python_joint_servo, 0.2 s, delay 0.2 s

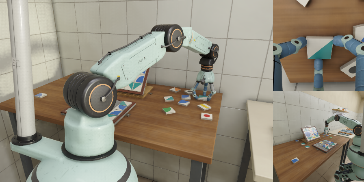R joints 23 56 47 5 67 -82, 609 -261 17, 1 0 -100, 53 85 1, 51, tips 0 -32 147, 32 19 147, -27 15 146. Torso joints 237. Base. Camera -494 -351 471, 85 38 -37, 40 -92 -1
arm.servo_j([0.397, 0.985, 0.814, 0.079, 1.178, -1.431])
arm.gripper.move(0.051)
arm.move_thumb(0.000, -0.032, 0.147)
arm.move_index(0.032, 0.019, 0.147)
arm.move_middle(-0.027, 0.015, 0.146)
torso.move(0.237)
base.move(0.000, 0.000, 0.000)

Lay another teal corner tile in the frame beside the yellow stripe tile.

arm.servo_j([0.341, 0.724, 1.230, 0.071, 1.013, -1.583])
arm.gripper.move(0.036)
arm.move_thumb(0.000, -0.026, 0.145)
arm.move_index(0.025, 0.014, 0.145)
arm.move_middle(-0.021, 0.012, 0.144)
